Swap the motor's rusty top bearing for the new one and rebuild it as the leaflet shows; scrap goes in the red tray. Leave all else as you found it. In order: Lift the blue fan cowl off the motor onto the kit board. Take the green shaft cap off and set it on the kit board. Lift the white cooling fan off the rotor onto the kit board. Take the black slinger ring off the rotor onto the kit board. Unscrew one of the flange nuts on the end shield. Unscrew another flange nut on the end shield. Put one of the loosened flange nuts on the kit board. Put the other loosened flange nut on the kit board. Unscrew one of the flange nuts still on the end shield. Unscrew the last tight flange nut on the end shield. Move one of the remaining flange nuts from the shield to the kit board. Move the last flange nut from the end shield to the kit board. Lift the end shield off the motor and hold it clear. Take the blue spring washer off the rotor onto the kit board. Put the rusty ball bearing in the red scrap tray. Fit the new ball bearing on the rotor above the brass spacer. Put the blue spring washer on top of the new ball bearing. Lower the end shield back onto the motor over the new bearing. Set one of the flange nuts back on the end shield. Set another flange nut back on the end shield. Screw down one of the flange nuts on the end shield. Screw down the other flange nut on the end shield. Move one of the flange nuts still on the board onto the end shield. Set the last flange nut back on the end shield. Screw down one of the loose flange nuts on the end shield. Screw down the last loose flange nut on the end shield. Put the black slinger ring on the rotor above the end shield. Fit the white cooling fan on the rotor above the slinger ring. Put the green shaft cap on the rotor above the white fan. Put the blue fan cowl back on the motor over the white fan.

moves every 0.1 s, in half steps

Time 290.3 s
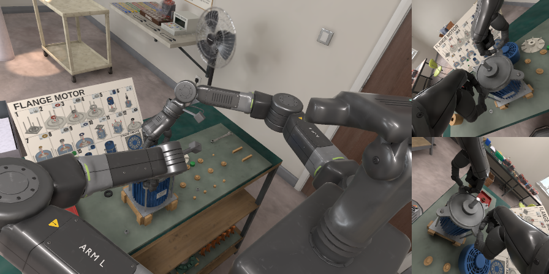C538 R485655416500600501416501446000t517535606i519556608m507543569r490541561l479540556e578606423 L483655380500600500561500421000t517465607i519444608m507456567r490460559l479460553e448584306

R504500500498588502500t501506498i501493497l500500498 L500500502500590500500
R504500500498582502500t502507497i502492496m500501498r500501498e534444501 L500500502500582500500m500500497r500499498l500499498e477508440
R504500498500578502500 L502500502502576500500
R504502498500574500500t502509496i502492495m500500498r500501498l500501499 L502500500502572500500e491500465
R504502496500572500500e493458489 L502500500500572498500m500499499r500499499l500499499
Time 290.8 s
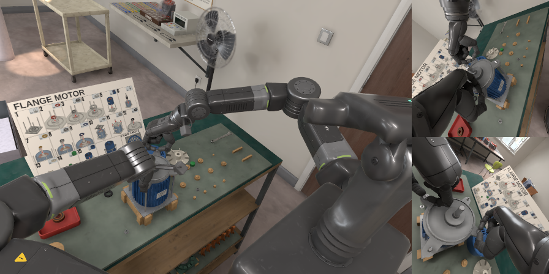C538 R486655417500600500401500513000t517535606i520555608m507544566r490542559l478541553e587592423 L483655381500600500496500400000t518465607i520444608m507456563r490459557l478459551e442586292

R504502496500572500500t502510495i501490494m500500498l500501498e486490495 L502500502500572498500
R504502496500570500500e482522501 L502500502502570500500e487544493
R502502494500570500500t502511495i500489493m500500498r500501498e472540502 L504500502502570500500r499498500e482580501
R502502496502572500500 L504500502500572500500e485598513
R504502498500584498500 L504500502500584500500e495612532
